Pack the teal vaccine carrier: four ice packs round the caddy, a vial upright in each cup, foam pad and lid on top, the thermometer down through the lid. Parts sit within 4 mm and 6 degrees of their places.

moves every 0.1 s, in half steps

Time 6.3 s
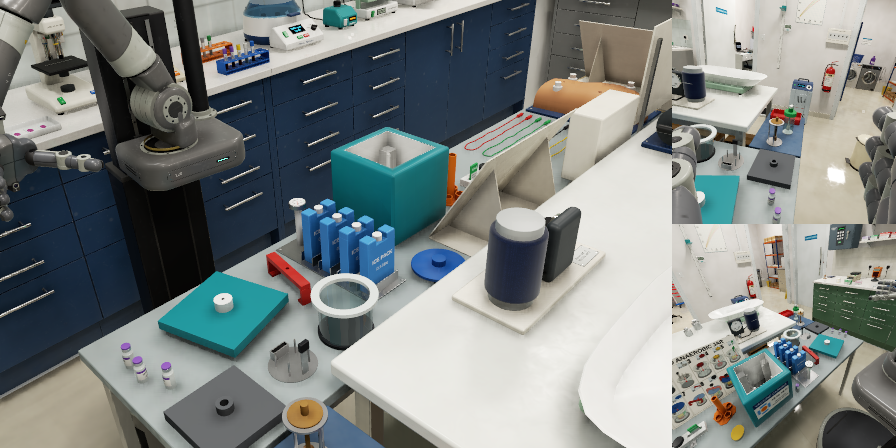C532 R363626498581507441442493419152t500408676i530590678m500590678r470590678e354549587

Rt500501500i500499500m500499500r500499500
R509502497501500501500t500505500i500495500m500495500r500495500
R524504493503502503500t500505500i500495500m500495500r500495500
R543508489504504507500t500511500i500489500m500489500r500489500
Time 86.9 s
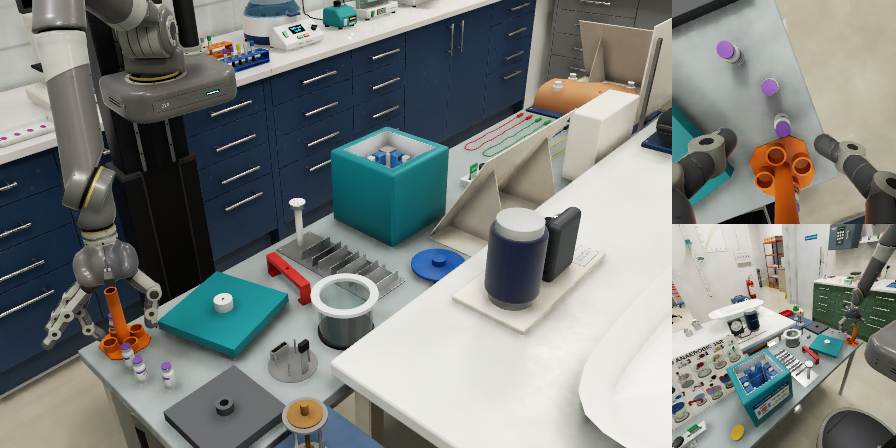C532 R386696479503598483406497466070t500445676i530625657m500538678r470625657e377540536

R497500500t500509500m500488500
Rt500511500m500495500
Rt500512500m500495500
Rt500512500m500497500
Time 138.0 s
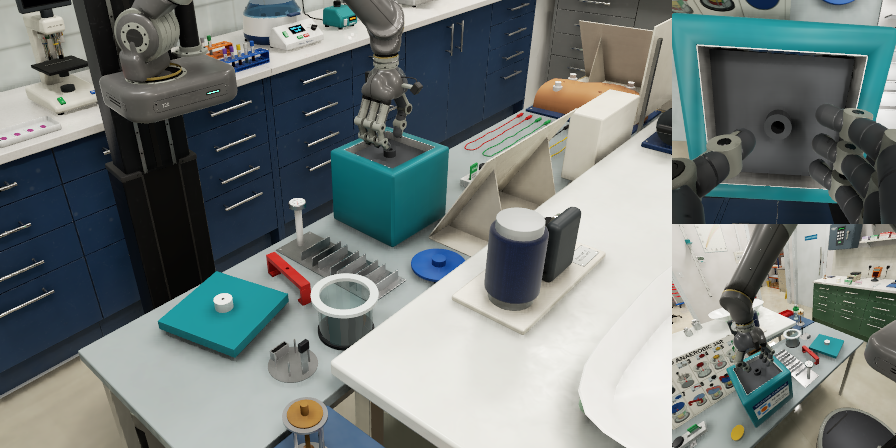C532 R525658610503600499428502431053t500461676i530537678m500537678r470537678e451521606

R455484457499496484500
R444502443496496482500
R434514433493496479500
R429520427492494477500
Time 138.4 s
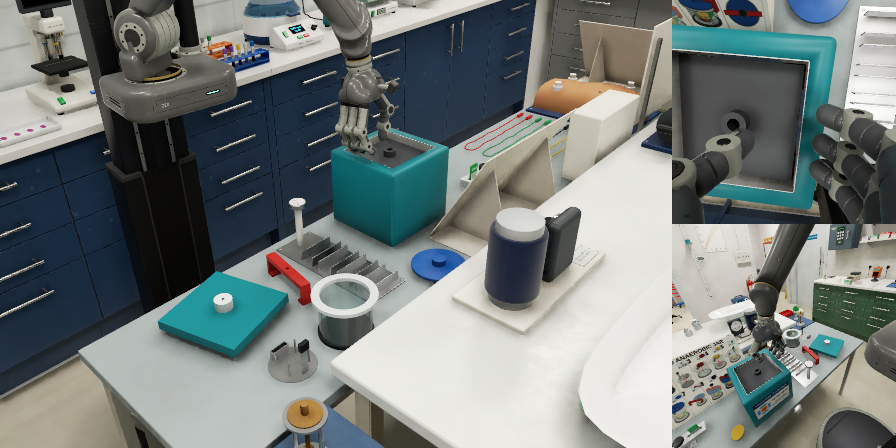C532 R513657598517598496431509428054t500460676i530537678m500537678r470538678e440512603

R426520427490494479500
R426522427487496481500
R427526428486496486500
R430528428486496489500
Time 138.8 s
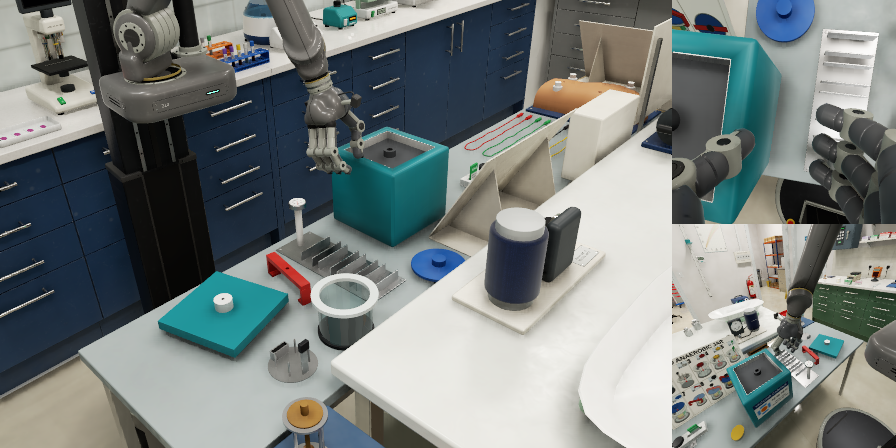C532 R497662583531594489436513424054t500460676i530537678m500538678r470538678e434508603

R432532427485496493500
R432532427483496497500e535518519
R432532427484496501500e538524510
R432532427487498504500
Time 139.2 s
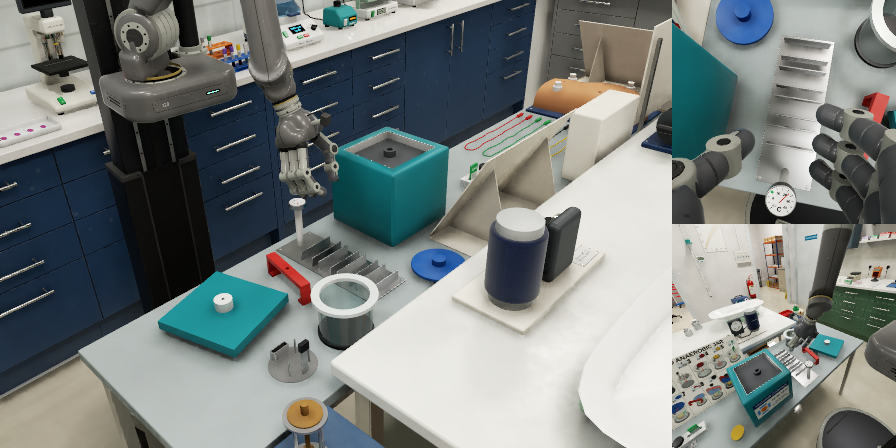C532 R482669567535592481439507421054t500460676i530537678m500538678r470538678e440512604

R432534427487498507500
R433532426489498511500
R433532428493498515500e523530461
R433532428497496517500e516528451
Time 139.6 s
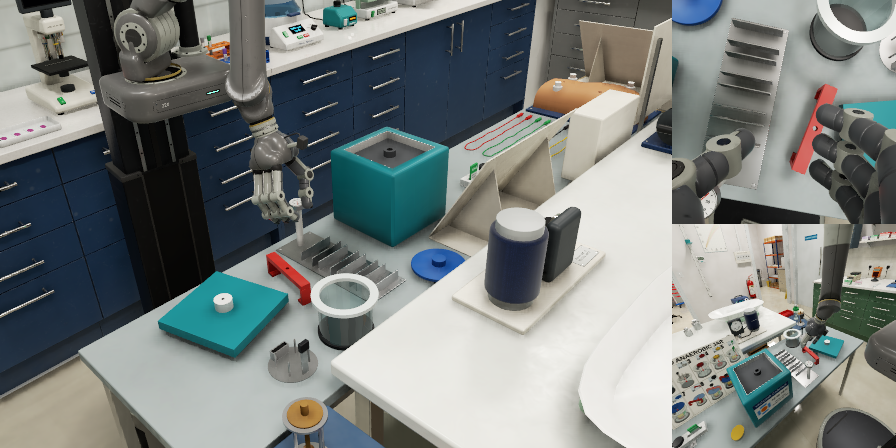C532 R466677551528593475441496420054t500460676i530537678m500538678r470538678e445518597

R433532426500496517500
R433532426503496520500
R441528434504496518500
R457520450505498514500e470510435
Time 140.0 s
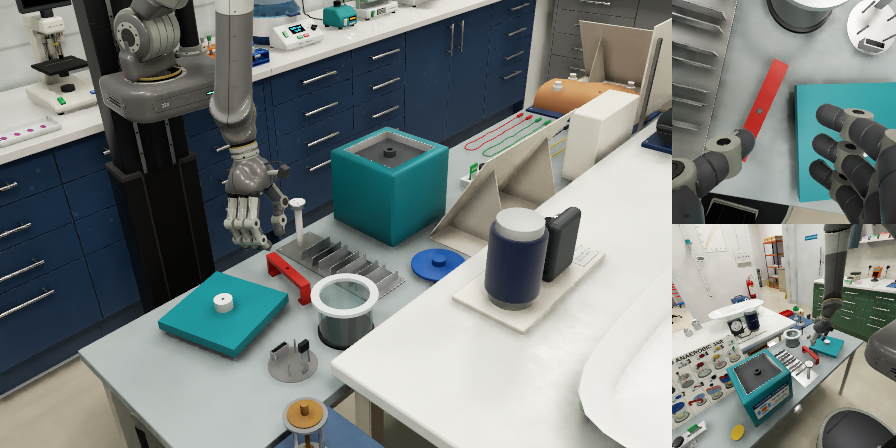C532 R452684535516596477445490417054t500460676i530538678m500538678r470538678e443523581

R467514463507498510500e464506440
R468514467507498510500
R468514467507498510500
R475512471507498507500
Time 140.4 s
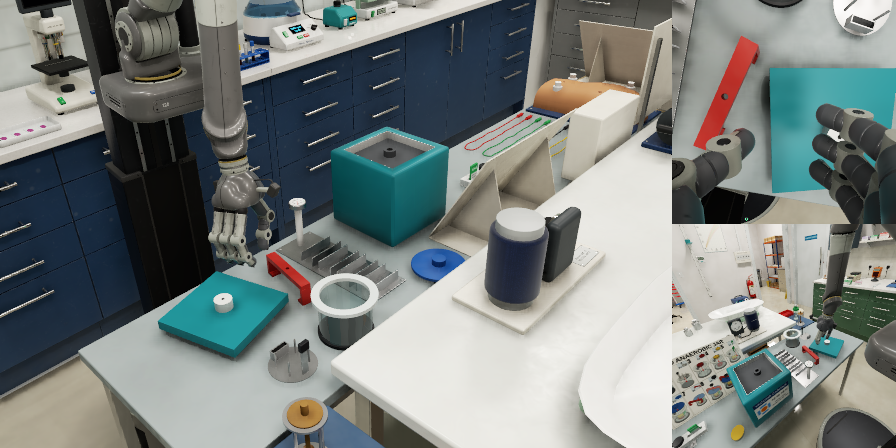C532 R444687528509598483447490416054t500460676i530538678m500538678r470538678e432524566

R481508474504498504500
R482508479504498504500
R485508481506498503500
R482508479506500503500
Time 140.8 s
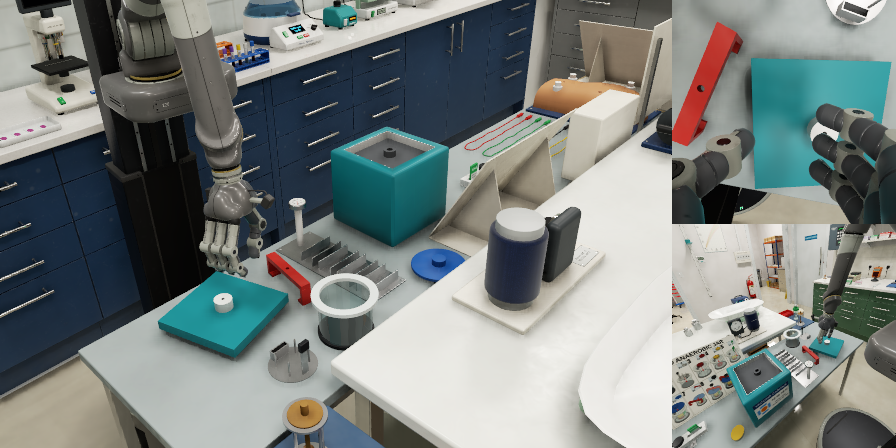C532 R440689523506599486448491415054t500460676i530538678m500538678r470538678e415526552

R480508480507500504500e447518463
R480510480507498504500e452520465
R472516469508496506500e438532457
R464520460513496507500e428542452
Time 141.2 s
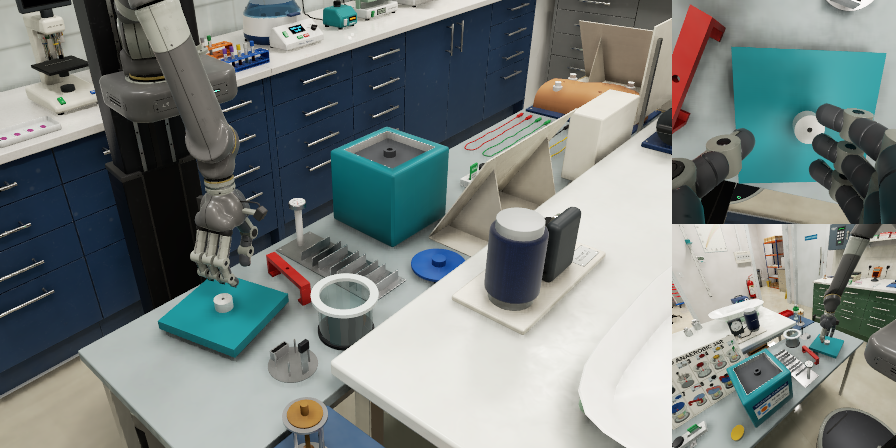C532 R435692517502600492450494414054t500460676i530538678m500538678r470538678e402531544

R469520466511498506500e442538461
R480516477507498504500e466528474
R492508491e486514489
Re499502499
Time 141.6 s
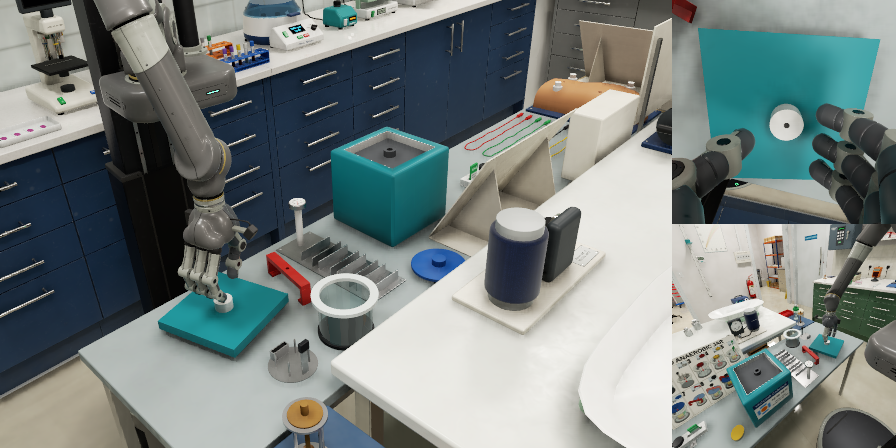C532 R430695512499600498451498413054t500460676i530538678m500538678r470538678e393538538

hold
R500500500
hold
hold
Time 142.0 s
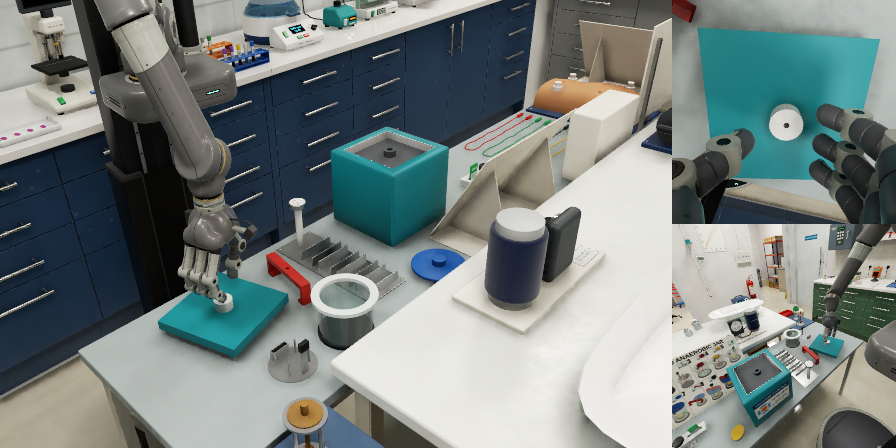C532 R430695512499600498451497413054t500460676i530538678m500538678r470538678e394538538

R500508500
R500518500
R500530500
R500538500
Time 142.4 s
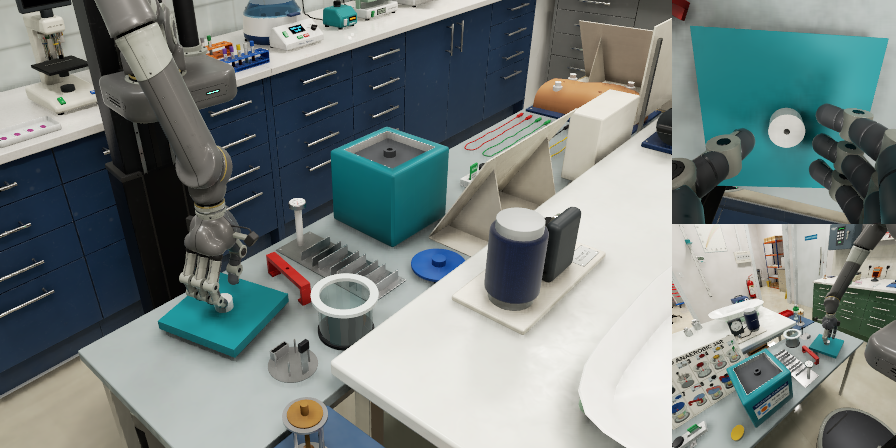C532 R430700512498600498451498413054t500460676i530538678m500538678r470538678e396540536

R500538500
R501530499t500501500i500499500m500499500
R500522500t500509500i500491500m500491500r500491500
R500512500t500512500i500488500m500488500r500488500
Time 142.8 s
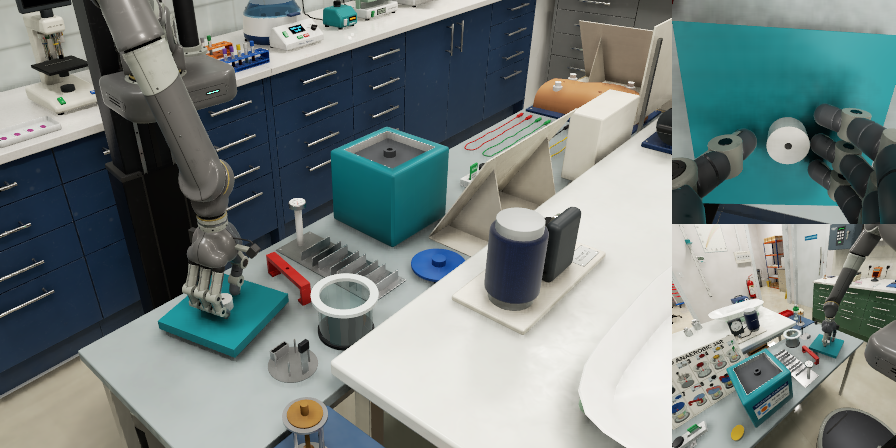C532 R430706512499600498452498413046t500464676i530533678m500534678r470534678e399546534

R500506500t500512500i500488500m500488500r500488500
R500502500501502499500t500501499i500501499m500500499r500501499
Rt500509497i500499499m500496498r500500499
R500502500500500500500t500519492i500494497m500490496r500494497
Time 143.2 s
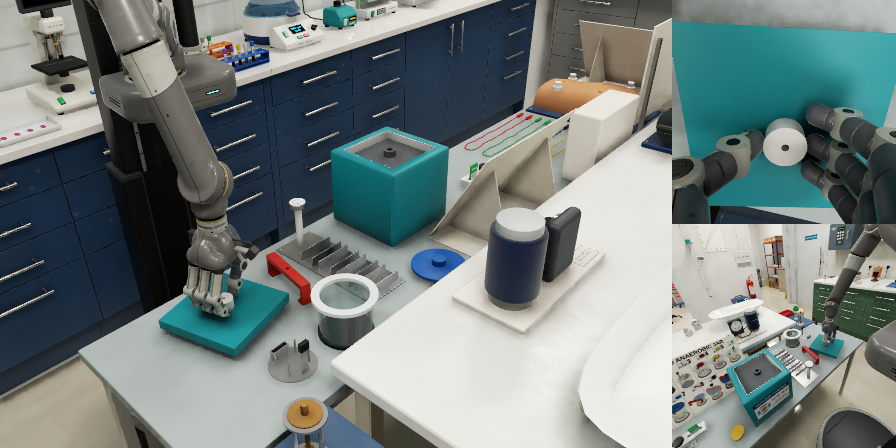C532 R430707512499600499451498413036t500471675i530528677m500530678r470529677e398546533

R500500500t500525490i500489497m500486496r500489497
Rt500526489i500486496m500480494r500486496
Rt500524491m500476494r500490498
R500490500i500493499m500473494r500493499
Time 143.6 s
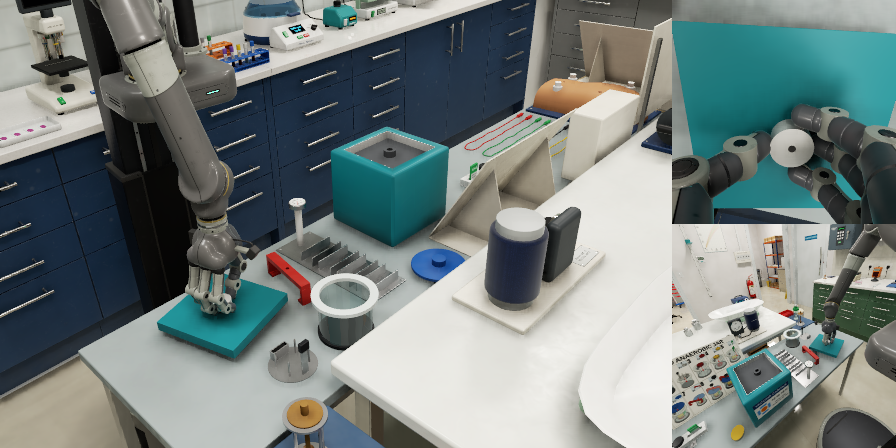C532 R430707512499600498451498413034t500478673i530514673m500535678r470514673e399546534

R500474500t500520492r500497500
R501454504t500517494i500499501m500474494
R504436507t500512496i500501501m500476494r500501501
R515428519500502500500t500508498i500503502m500478495r500504502
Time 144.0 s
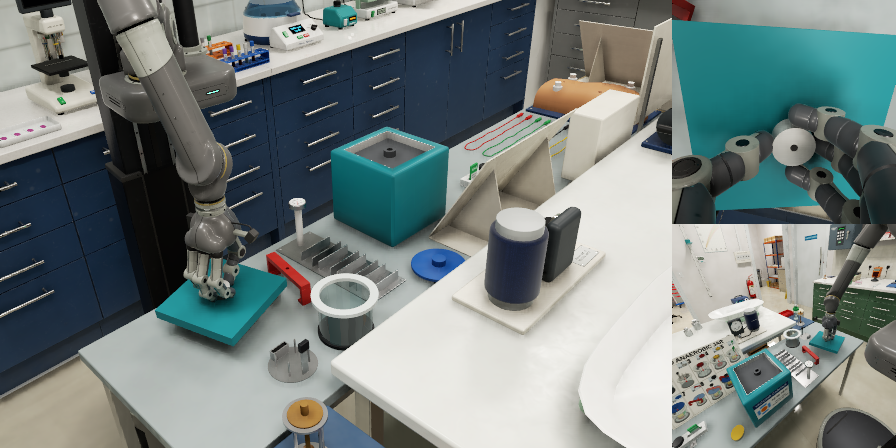C532 R430696513499600498451498413034t500479674i530513674m500536680r470513674e396539537

R532434533t500505499i500505502m500480495r500505502e497450534
R547444549500504500500t500503499i500505502m500482496r500506502
R560450562500506500500t500502499i500505501m500484496
R566454570500506500500t500502499i500505501r500504501
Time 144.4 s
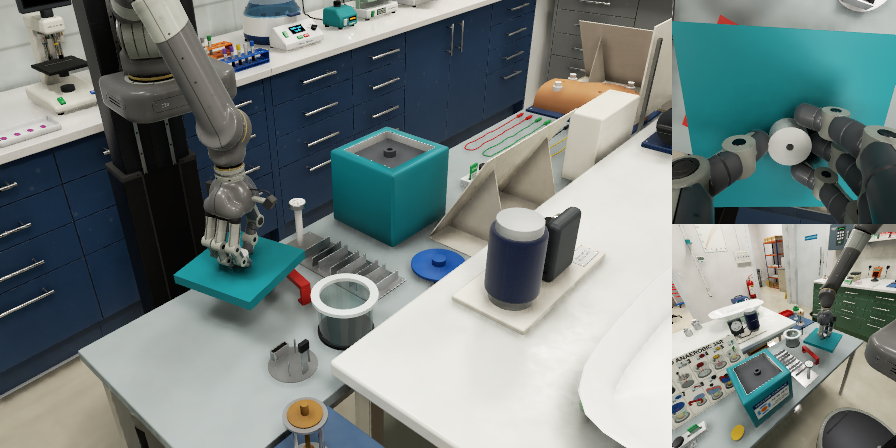C532 R442683525499600497448497415035t500474675i530518676m500533679r470519676e400528546

R567454572501506501500t500503499m500487497r500503501
R567454572503506500500t500505499m500485497e529470539
R567454572501506499500t500509498i500499500m500485496r500499500e524472538
R566454573500506500500t500511497m500485496e526474541
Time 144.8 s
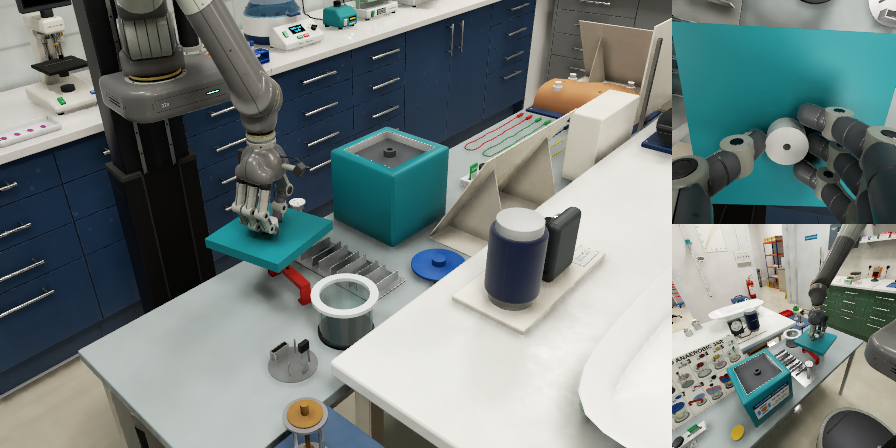C532 R457673540499600498444497417035t500472676i530520677m500531679r470521677e408520556

R568454573500506500500
R568454573501506499500t500510497m500487496
R567454572503506500500t500508497
R566454570501506501500t500507498i500501500m500488497r500501500
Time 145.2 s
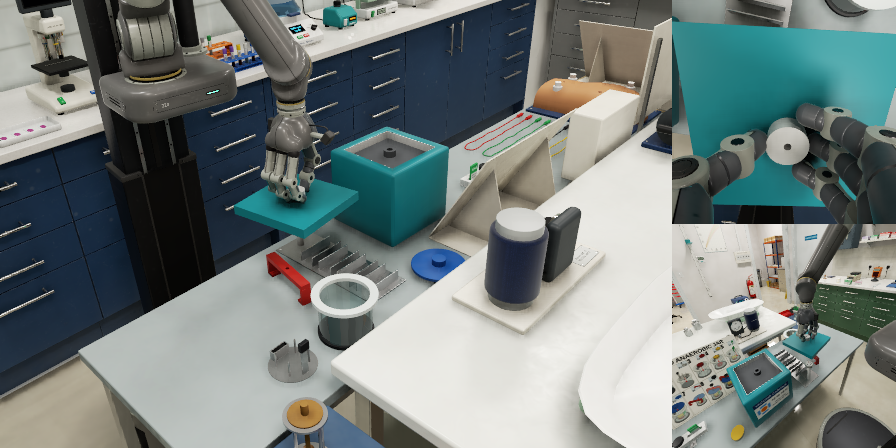C532 R472663556499600498440498420035t500473676i530519677m500531679r470520677e414515566

R567454572500506500500e524486536
R568454573501506499500t500506498e521490530
R567454572501506499500m500486496e522492531
R568458573500506500500t500507498
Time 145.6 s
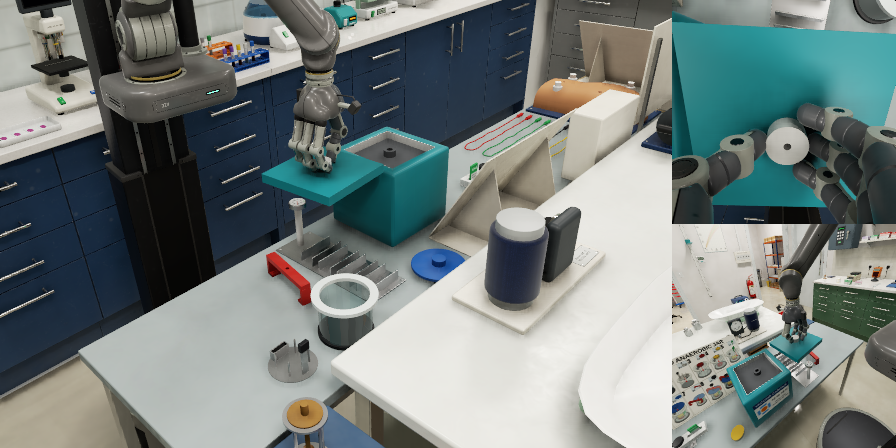C532 R487653572499600498436498423035t500472676i530520677m500531679r470521677e420512574

R570466574500506500500
R571474576500506500500t500509498i500499500m500486496
R573482577501506499500
R574486579501506499500e551522518
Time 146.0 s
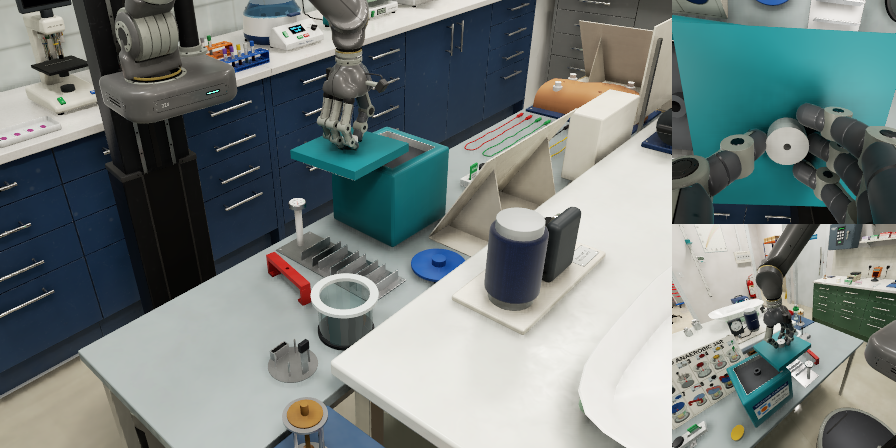C532 R504648589499600498432498427035t500473676i530520677m500531679r470521677e429513581

R574486579500506500500
R571486576500506500500t500508498m500487497
R570488574501506499500t500507498i500501500m500488497
R561496566501506499500t500506498r500501500
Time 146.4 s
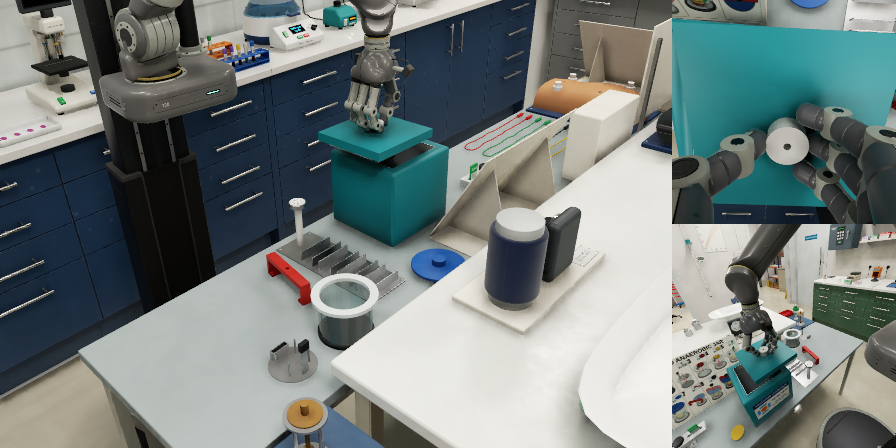C532 R520646605498600499429498430035t500473676i530520677m500531679r470521677e441519586

R550508554e545530518
R538516539500502497500i500501501
R524520524500502497500m500487496
R511514511t500507498
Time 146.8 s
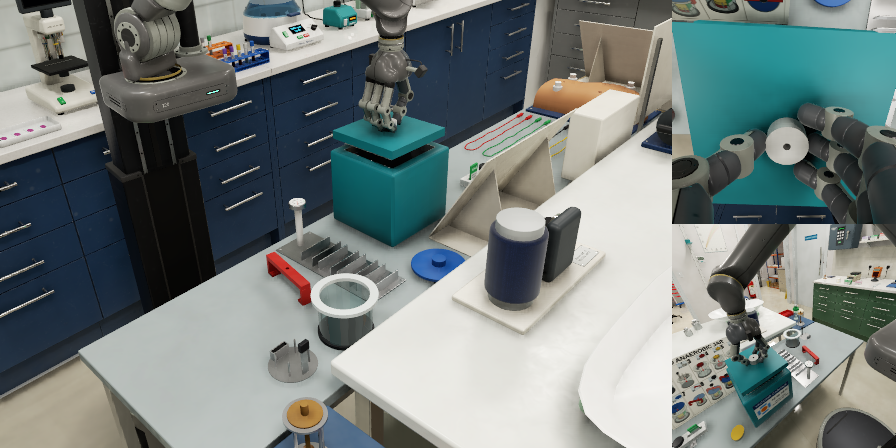C532 R527650613498600498427498431035t500472676i530521677m500531679r470521677e450525589

hold
R500498500i500499499
hold
hold
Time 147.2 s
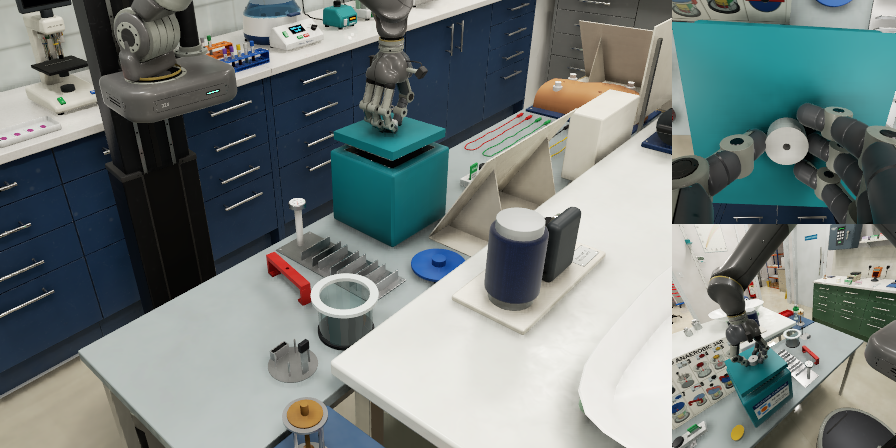C532 R527650613499600498427498431035t500472676i530520677m500531679r470521677e450525590

R500502500501500499500
R499510499503502497500m500487496r500499500
R497514497503502497500t500508497
R499516499
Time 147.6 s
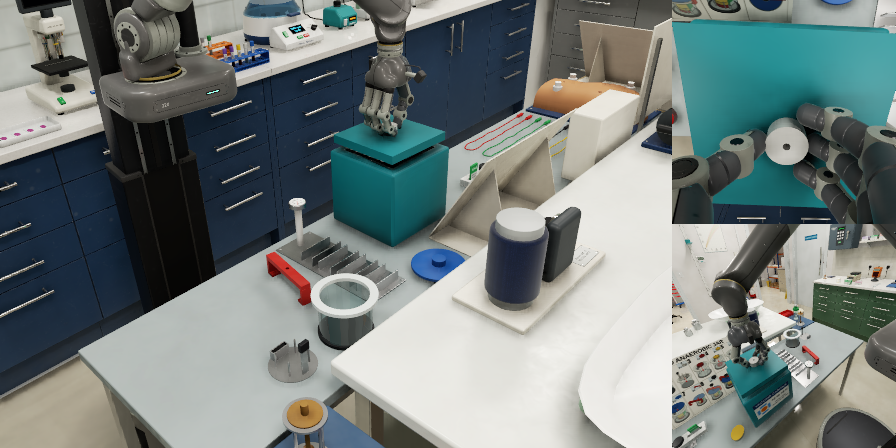C532 R527653613500600500427500432035t500472676i530520677m500530679r470521677e450526589

R500516500
R500516500m500486496
R499514499t500509498i500499500
R499512499t500510497m500485496r500499500
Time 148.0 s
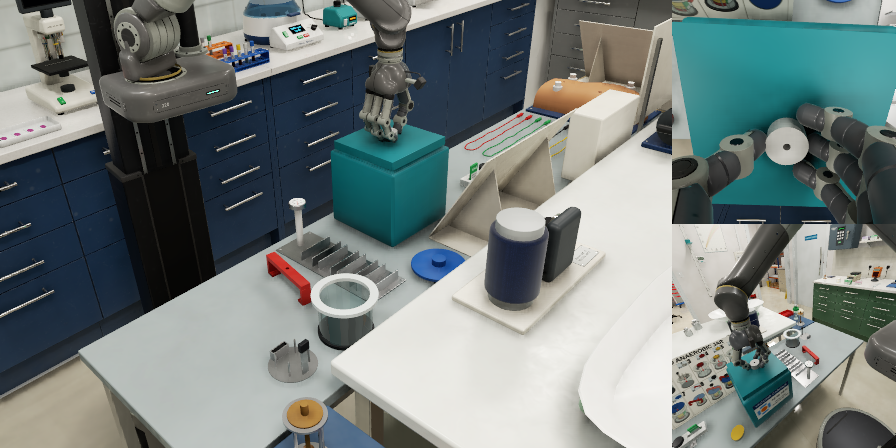C532 R527657613500600500427500432035t500472676i530520677m500531679r470521677e452527588

R500508500
R499504501
Rm500487497
hold
R500502500t500508498i500501500
hold
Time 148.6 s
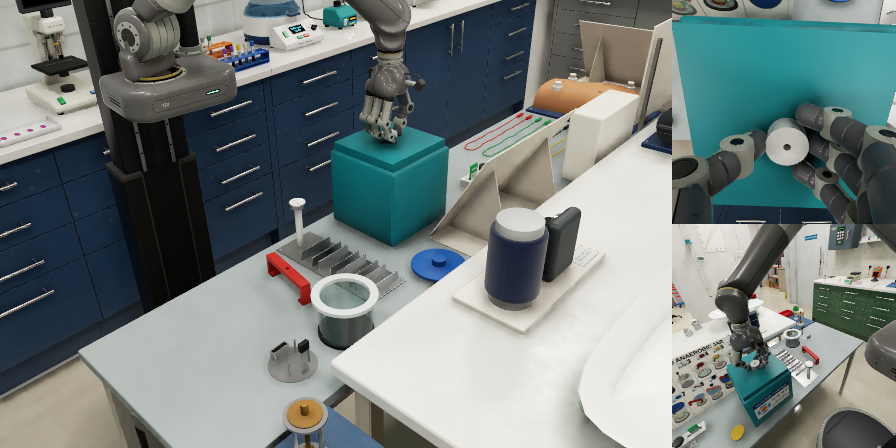C532 R527657613500600500427500432035t500472676i530520677m500531679r470520677e452528588

Rm500488497r500501500
Rt500504499m500494499
R500500500t500499500i500499500m500500501r500501500
Rt500498500i500501500m500502500r500501500
Rt500497500i500503500m500503500r500503500
Rt500496500i500505500m500504499r500504500
Rt500492500i500512501m500508499r500512501
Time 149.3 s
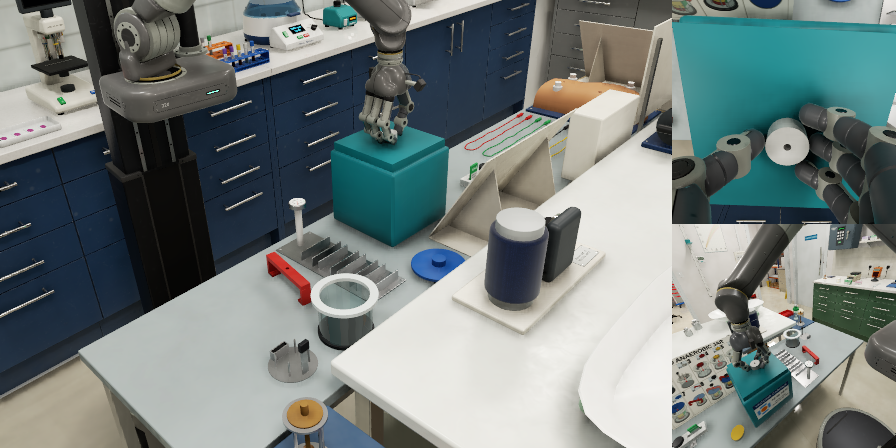C532 R527658613500600500427500432042t500469676i530523677m500535679r470524677e452528588

Rt500491500i500514501m500510499r500514501
Ri500512501m500505499
Rm500499500
Rm500496500
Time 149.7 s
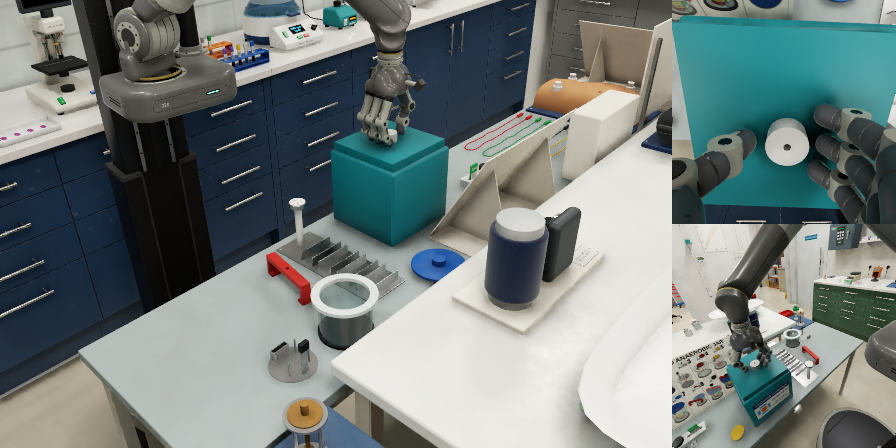C532 R527658613500600500427500432056t500461676i530536678m500540678r470536678e452528588

R499488499t500497500i500504501m500499500r500504501
R499472499
R494456497500498500500i500503500r500503500
R486446494e469472494
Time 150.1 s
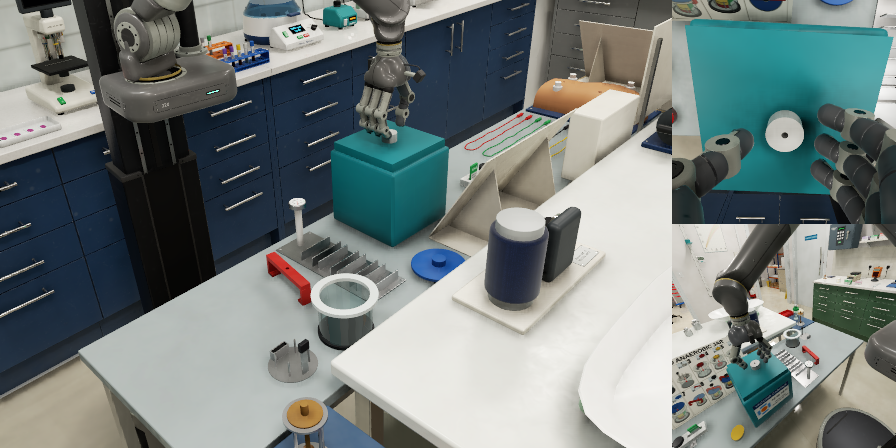C532 R526650613501600500427501432057t500459676i530539678m500540678r470539678e450525589

R472452486500496500500
R456470478501494501500
R441494471500494503500
R428514464499492501500
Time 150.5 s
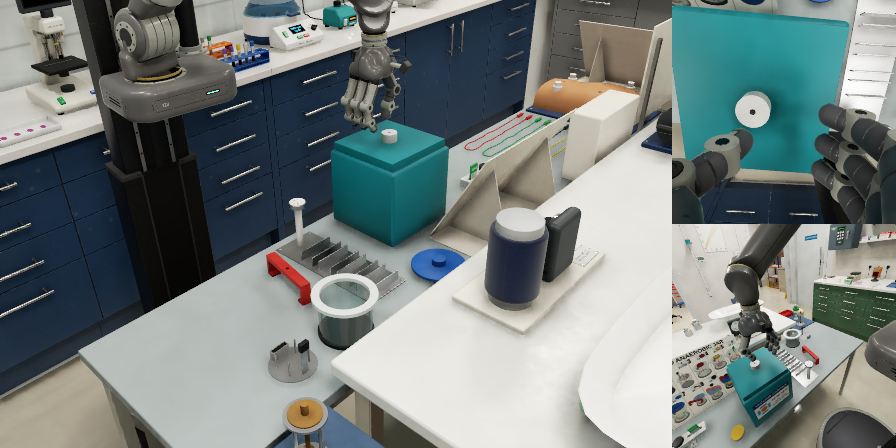C532 R515646607500600500430500429058t500459676i530540678m500540678r470540678e441518587

R418526459500490500500
R411530455500488500500e454480478
R407532454500488503500e455482477
R409534455500488503500e459484481
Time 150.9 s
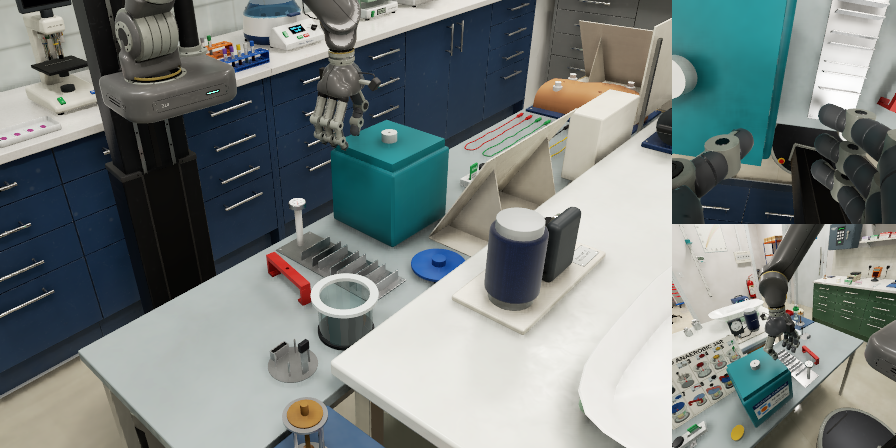C532 R496653598500600500437500422058t500459676i530540678m500540678r470540678e430513583

R414542458499490501500e470490484
R420554461499490501500
R428562464499492501500
R433566465499492501500
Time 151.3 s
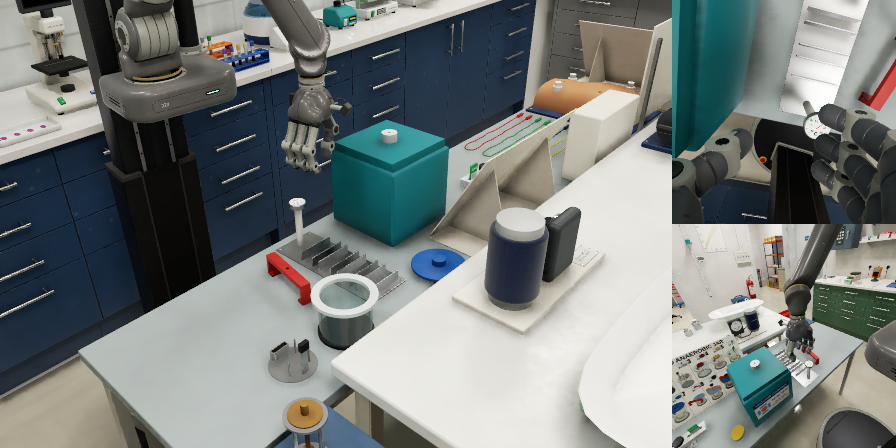C532 R479665590500600499443499418058t500459676i530540678m500540678r470540678e426512579

R440562470499492501500
R448552475500494500500
R461538483500496500500
R473526487
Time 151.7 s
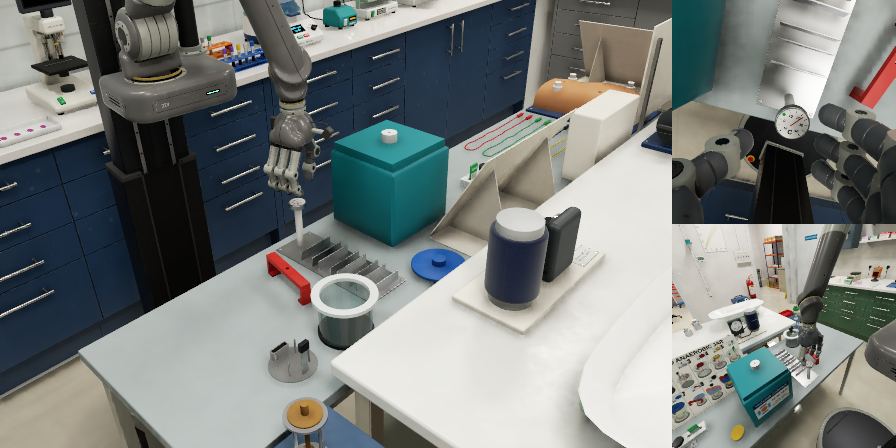C532 R468676585500600500446499416058t500459676i530540678m500540678r470540678e430516576

R485514493499498501500
hold
R500500500
hold
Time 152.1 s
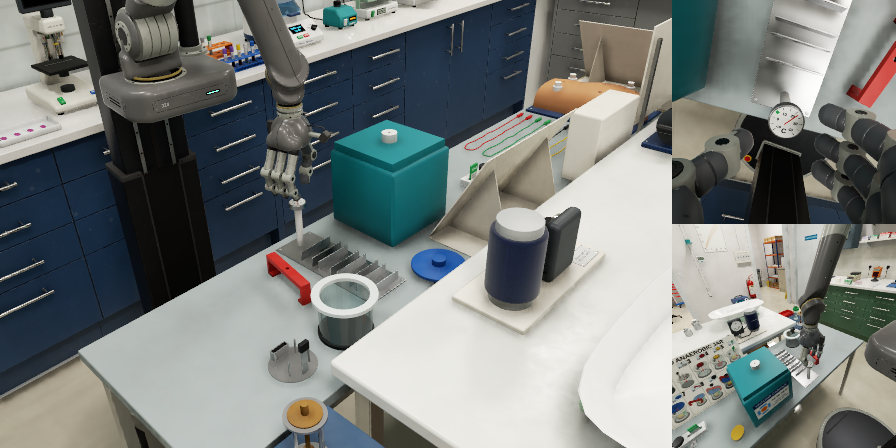C532 R467677584499600499447499415058t500459676i530540678m500540678r470540678e431516576

hold
hold
R501512499e509508494
R501524499e521516496
R501534499e533522502
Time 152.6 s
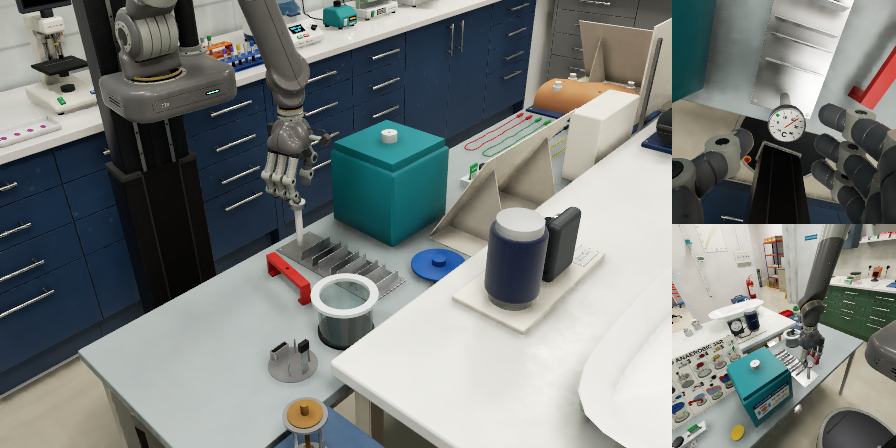C532 R467680584499600499447499415058t500459676i530540678m500540678r470540678e433518576

R501538499e538524505
R499536499e537522509
R499528499t500505500i500496500m500496500r500496500e530518510
R500516500499500499500t500512500i500488500m500488500r500488500e520510509
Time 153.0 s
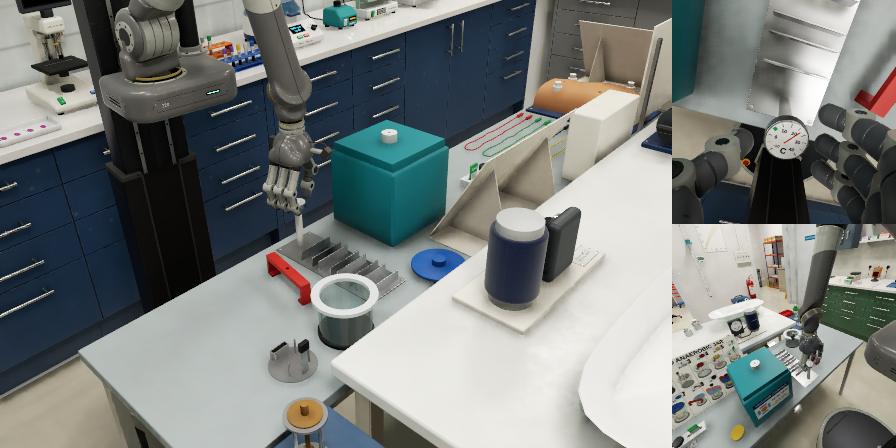C532 R467687584499600499447499415057t500459676i530539678m500539678r470539678e441523576

R500508500t500512500i500488500m500488500e511504509
Rt500502500i500499500m500499500r500499500
Rt500508498i500497499m500496499r500497499
Rt500517494i500493498m500491497r500493498
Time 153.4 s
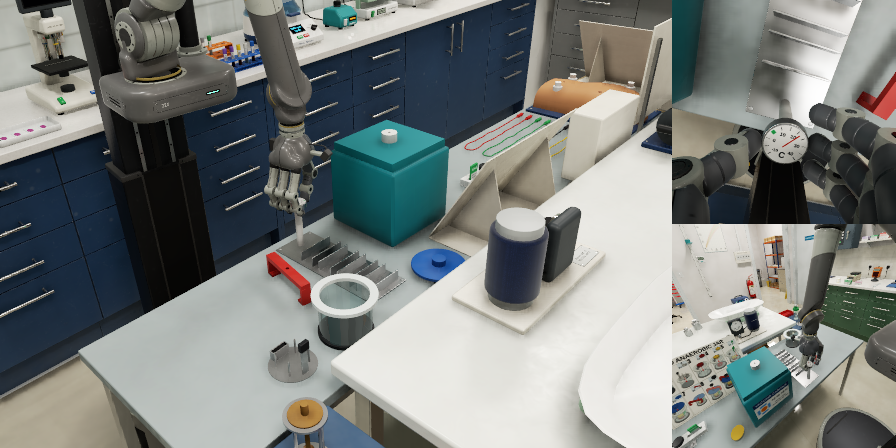C532 R467688584499600499447499415042t500467676i530531678m500532678r470532678e442524577

Rt500528490i500485497m500484496r500486497
Rt500526490i500487497m500482495r500487497
R500500500t500522492i500491498m500478495r500491498
R500498497t500517494i500497499m500480496r500497500
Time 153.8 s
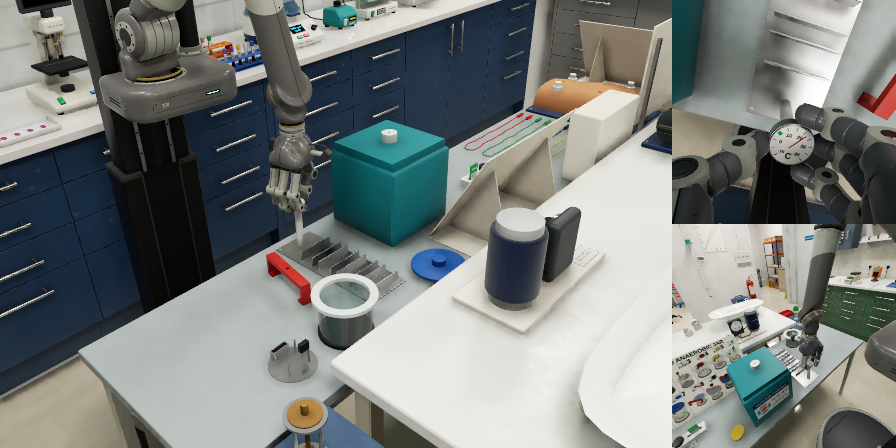C532 R467688584499600499447498415037t500475674i530518675m500535679r470517675e442524578

R500484497t500511497i500501501m500483497r500502501
R499468499t500508498i500504501m500485497r500505502
R499450499t500505499i500505502m500486498r500506502
R499434499t500503499i500505501m500487497r500505501
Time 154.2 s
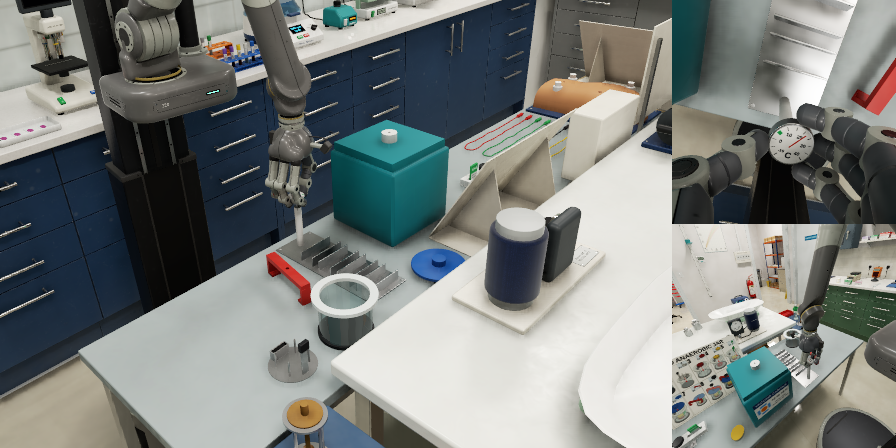C532 R468682584499600498447498415038t500474675i530521676m500535679r470521676e436520577

R499418501t500502500i500504501m500488498r500504501
R500406500t500501500i500503501m500489498r500504501
R501406501e414454512
R507414504t500503499r500501500e428462518
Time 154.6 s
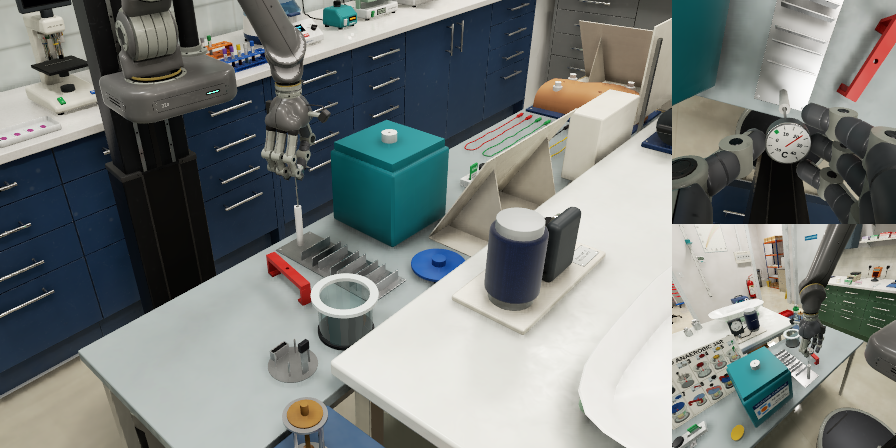C532 R468662584500600498447498415039t500471676i530524677m500533679r470525677e417508579

R522426512t500504499e453472523
R539434520e477482522
R556436529e493490518
R566436533
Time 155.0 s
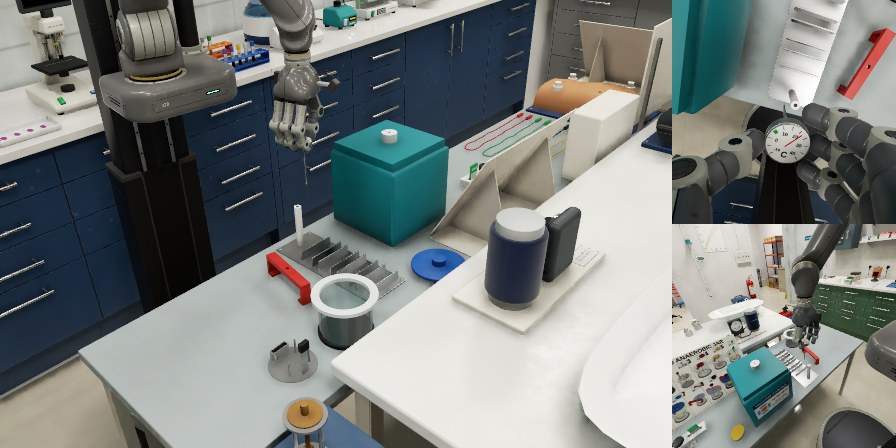C532 R475647588500600498447498415039t500471676i530525678m500533679r470525677e411503585

R572436536
R572434536
R572434536
R572436536
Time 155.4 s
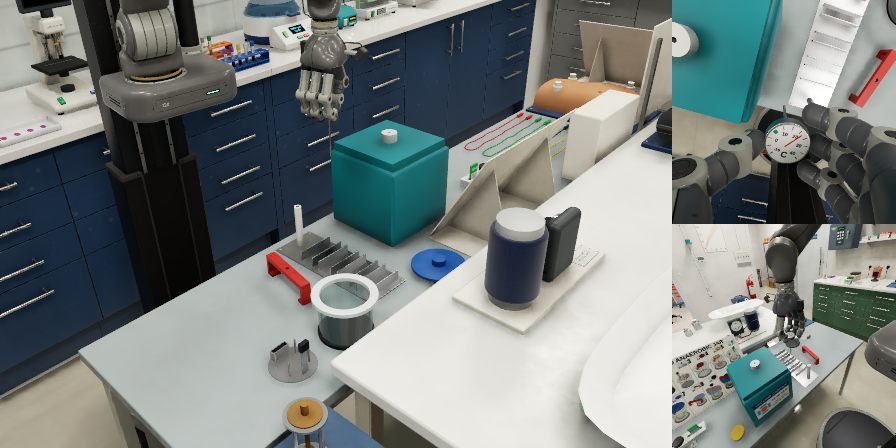C532 R491632596499600498447498415039t500471676i530525678m500533679r470525677e414503589

R576442538e533514496
R579448541
R580452539
R579454541
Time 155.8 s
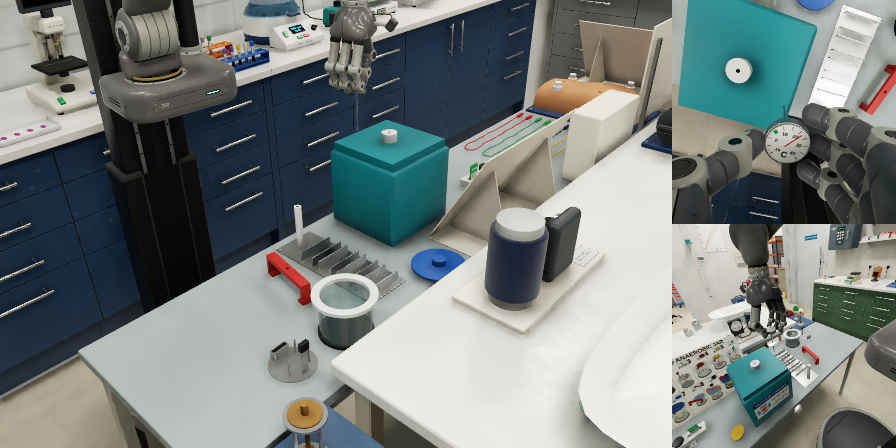C532 R508620604499600499447498415039t500471676i530525678m500533679r470525677e422506589

R570466538
R562480532
R552502525
R542520520e544530493
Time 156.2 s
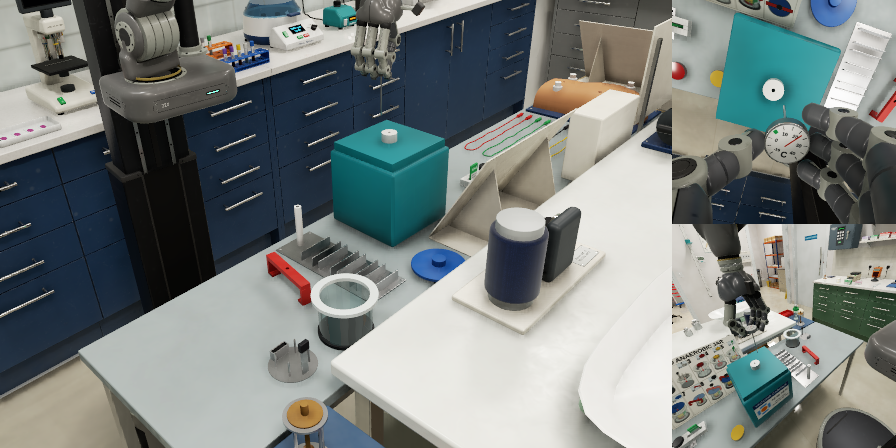C532 R523615611499600499447498415039t500471676i530525678m500533679r470525677e433512590

R527528513
R515524507
R504514501
hold
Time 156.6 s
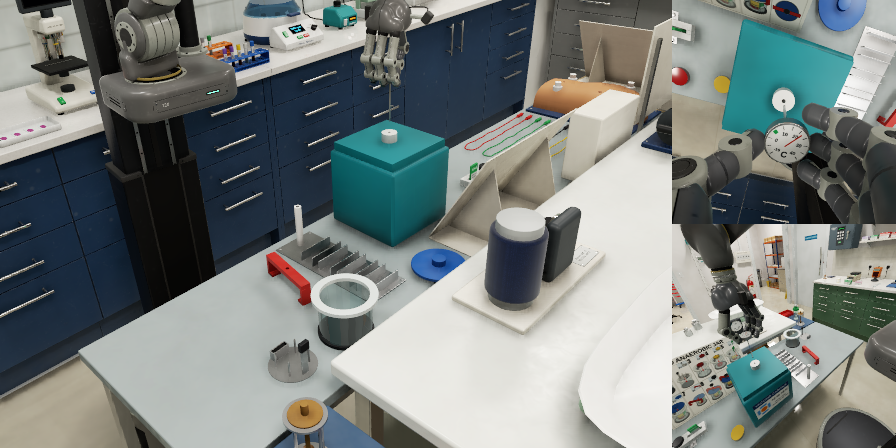C532 R527621613499600499447498415039t500471676i530525678m500533679r470525677e439516588

Rt500505498m500490497
hold
R499502501
R500510503t500507498
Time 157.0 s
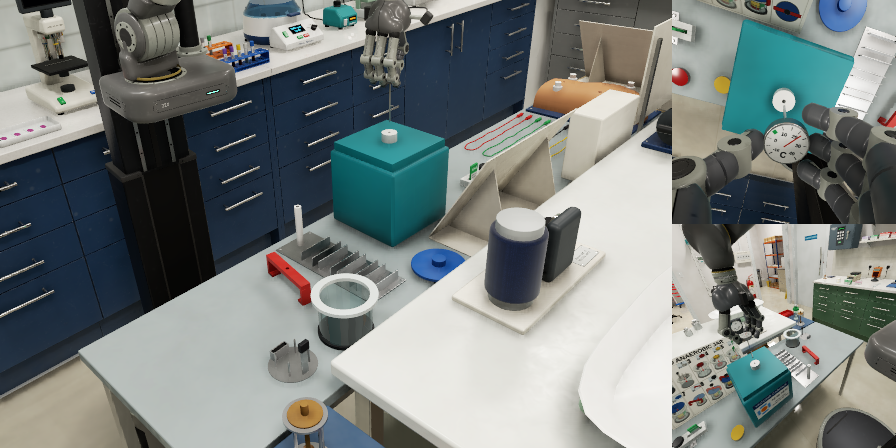C532 R527621613499600499447499415038t500470676i530525678m500532679r470525677e439516588

R500520503t500510498i500498500m500489498r500498500
R499526501t500511497i500498499
R499526501
R499520499t500508498
